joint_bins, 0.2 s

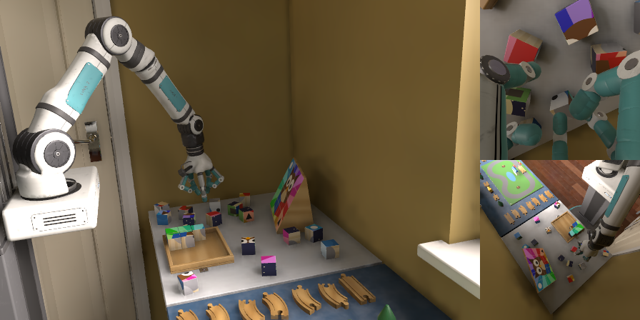R joints -36 35 108 -2 31 -47, 501 313 98, 10 5 -99, 10 99 6, 50, tips 0 -47 147, 26 -8 108, 15 21 147, -15 21 147, -25 -8 108. Torso joints 632. Base. Camera 258 -1185 631, 24 93 -27, 96 -26 -6

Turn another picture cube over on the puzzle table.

112 132 124 73 123 198 81 128 128 128 128 128 128 128 128 128 128 128 128 128 128 128 128 128 128 128
